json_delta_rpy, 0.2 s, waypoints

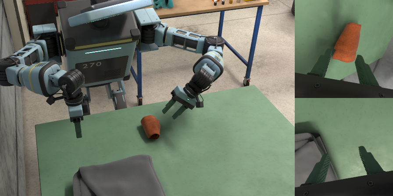R 598 -194 164, 9 -1 -100, -99 6 -9, 61. L 528 205 92, -5 -64 -76, -7 -76 65, 50. Base. Camera 1702 -267 1091, -77 24 -59, 30 95 0

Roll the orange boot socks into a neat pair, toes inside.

{"right": {"position": {"x": 0.4, "y": 0.8, "z": -0.8}}, "left": {"position": {"x": -0.7, "y": 0.4, "z": 2.0}, "rotation": {"roll": 0.4, "pitch": -0.2, "yaw": -0.1}}, "base": {"forward": 0.3, "left": 0.0, "turn_left": 0.0}}
